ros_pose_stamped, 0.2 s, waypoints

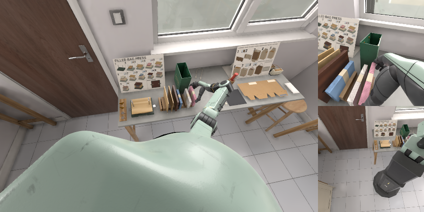R 716 127 843, -34 33 -88, 76 65 -5, 115, tips 20 -20 142, 28 138 142, 5 129 146, -16 128 144. Base. Head 34 60. Camera 86 38 1622, 42 28 -86, 56 -83 0
pose: {position: {x: 0.7164, y: 0.1275, z: 0.8428}, orientation: {x: -0.409, y: -0.879, z: -0.079, w: 0.230}}
gripper: {position: 0.1152}
thumb: {thumb_x: 0.0197, thumb_y: -0.0202, thumb_z: 0.1420}
index: {index_x: 0.0278, index_y: 0.1377, index_z: 0.1422}
middle: {middle_x: 0.0050, middle_y: 0.1287, middle_z: 0.1460}
ring: {ring_x: -0.0158, ring_y: 0.1285, ring_z: 0.1443}
base: {forward: 0.0000, left: 0.0000, turn_left: 0.000}
head: {pan: 0.600, tilt: 1.042}

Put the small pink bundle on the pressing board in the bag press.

pose: {position: {x: 0.7107, y: 0.1357, z: 0.9228}, orientation: {x: -0.409, y: -0.879, z: -0.078, w: 0.232}}
thumb: {thumb_x: 0.0188, thumb_y: -0.0152, thumb_z: 0.1430}
index: {index_x: 0.0275, index_y: 0.1250, index_z: 0.1469}
middle: {middle_x: 0.0049, middle_y: 0.1287, middle_z: 0.1460}
ring: {ring_x: -0.0158, ring_y: 0.1284, ring_z: 0.1444}
base: {forward: 0.0000, left: 0.0000, turn_left: -0.001}
